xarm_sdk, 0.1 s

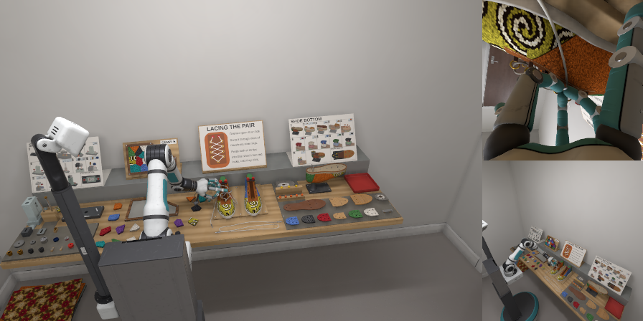R 629 -250 109, 21 -87 -45, 81 -10 57, 4, tips 0 -10 133, 111 -36 131, 6 7 134, -7 9 134, -111 -36 131. Base. Camera -833 -279 1203, 85 -6 -53, -10 -99 -5
arm.set_servo_cartesian([629.4, -250.1, 108.9, 128.0, 43.2, 41.7])
arm.set_gripper_position(23)
arm.move_thumb(0.0, -9.7, 133.5)
arm.move_index(111.1, -36.0, 130.9)
arm.move_middle(6.4, 7.1, 134.4)
arm.move_ring(-6.7, 8.7, 133.6)
arm.move_little(-111.4, -36.1, 130.6)
base.move(0.0, 0.0, 0.0)

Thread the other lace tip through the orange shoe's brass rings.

arm.set_servo_cartesian([629.2, -251.1, 108.2, 128.1, 43.2, 41.8])
arm.set_gripper_position(0)
arm.move_thumb(0.0, -2.7, 128.5)
arm.move_index(106.4, -34.4, 135.1)
arm.move_middle(1.3, 2.0, 128.8)
arm.move_ring(-2.6, 3.5, 129.0)
arm.move_little(-106.7, -34.5, 134.8)
